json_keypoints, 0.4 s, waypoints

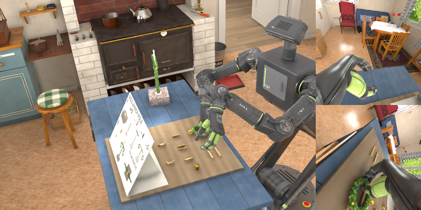R 489 -83 29, 46 -10 -88, 20 98 0, 10, tips 15 34 125, 24 59 126, 6 59 125, -10 40 66, -21 39 60. L 679 205 251, 68 -8 -73, -11 -99 2, 46, tips 15 -16 125, 24 -78 126, 6 -78 125, -10 -40 66, -21 -39 59. Base. Camera 1279 1166 1199, -34 -76 -55, -88 46 -9
{"right": {"points": [434.2, -71.2, 135.2, 486.3, -97.6, 29.4, 492.4, -68.2, 29.3], "thumb": [15.1, 34.2, 124.6], "index": [23.6, 58.9, 125.9], "middle": [6.5, 59.3, 125.0], "ring": [-10.0, 39.7, 66.3], "little": [-21.4, 39.1, 59.8]}, "left": {"points": [597.7, 215.2, 338.8, 675.4, 172.2, 251.5, 682.4, 238.0, 250.5], "thumb": [15.1, -16.3, 124.5], "index": [23.9, -77.5, 125.6], "middle": [6.2, -77.5, 125.4], "ring": [-9.8, -40.2, 65.8], "little": [-21.5, -39.3, 59.3]}, "base": [0.0, 0.0, 0.000]}

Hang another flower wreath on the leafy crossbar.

{"right": {"points": [434.3, -71.4, 134.2, 487.3, -93.1, 28.3, 491.4, -73.5, 28.2], "thumb": [15.9, 43.2, 122.0], "index": [22.8, 53.6, 124.4], "middle": [6.5, 56.0, 123.9], "ring": [-10.0, 40.2, 64.3], "little": [-20.9, 39.1, 57.8]}, "left": {"points": [598.0, 214.9, 338.7, 675.6, 171.9, 251.4, 682.7, 237.8, 250.4], "thumb": [15.2, -16.2, 124.5], "ring": [-9.8, -40.3, 65.9], "little": [-21.3, -39.5, 59.1]}, "base": [-0.2, -0.2, 0.000]}
